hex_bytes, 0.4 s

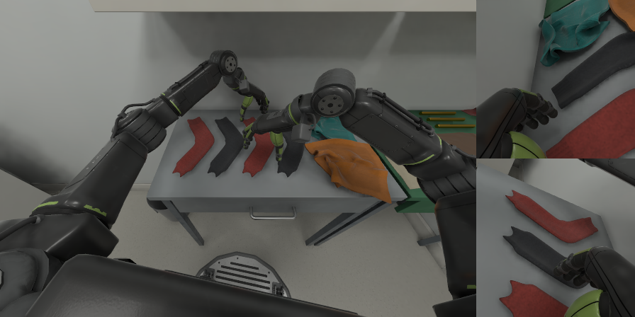R 70 337 313, 0 100 1, -86 -1 51, 87, tips 15 -3 125, 21 97 126, 4 100 125, -12 100 122, -28 101 104. L 60 369 532, 1 100 0, -91 1 -41, 84, tips 15 3 125, 21 -96 125, 4 -96 126, -12 -97 121, -28 -97 106. Base. Head 10 50. Camera 1194, 0 77 64, 100 0 0

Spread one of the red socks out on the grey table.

8018A890E8068037C030880088E8148007BC8128017DD8008017E58008007DC8138038008548008008001EF800800800800800800800800800800800800800800800800800800800800
